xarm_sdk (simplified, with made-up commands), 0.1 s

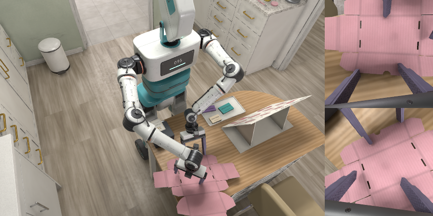R 582 -198 64, -4 4 -100, 82 57 -1, 121. L 495 -83 19, 49 -11 -86, -21 -98 0, 103. Base. Camera 834 -520 1183, -50 31 -81, 52 85 1
right.set_servo_cartesian([582.1, -197.7, 63.9, -179.4, -3.4, 124.8])
right.set_gripper_position(805)
left.set_servo_cartesian([494.9, -83.0, 19.2, 179.8, -30.2, -12.0])
left.set_gripper_position(687)
base.move(0.0, 0.0, 0.0)

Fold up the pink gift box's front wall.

right.set_servo_cartesian([593.3, -205.0, 60.9, -178.4, -4.6, 108.2])
right.set_gripper_position(825)
left.set_servo_cartesian([483.5, -82.3, 12.2, 180.0, -29.8, -12.1])
left.set_gripper_position(690)
base.move(0.0, -0.1, 0.0)
